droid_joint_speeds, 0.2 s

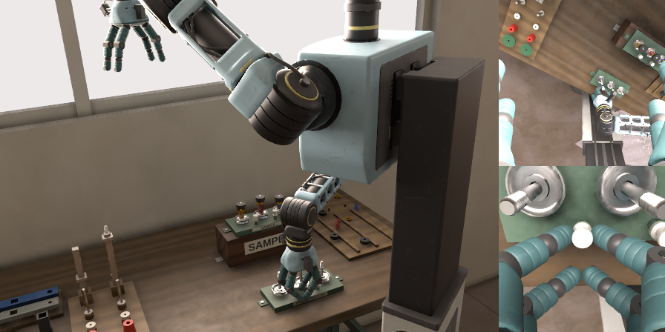R joints 26 15 -97 98 24 -82 -146, 185 15 43, 1 -2 -100, -50 -86 1, 11, tips 19 -13 131, 19 14 131, -19 8 129, -19 -8 129. L joints 131 5 -128 43 -40 101 -62, 559 116 606, 0 0 -100, 0 -100 0, 112, tips 19 66 131, 19 -66 131, -19 -66 131, -19 66 131. Torso joints 833. Base. Camera -323 847 777, 57 -73 -37, -80 -59 -5

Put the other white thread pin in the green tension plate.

[0.00, 0.00, 0.00, 0.00, 0.00, 0.00, 0.00, 0.80, 0.000, -0.021, 0.001, 0.000, 0.019, 0.001, 0.000, 0.033, 0.008, 0.000, -0.028, 0.008, 0.00, 0.00, 0.00, 0.00, 0.00, 0.00, 0.00, 0.00, 0.000, 0.000, 0.000, 0.000, 0.000, 0.000, 0.000, 0.000, 0.000, 0.000, 0.000, 0.000, 0.000, 0.000, 0.000, 0.00]
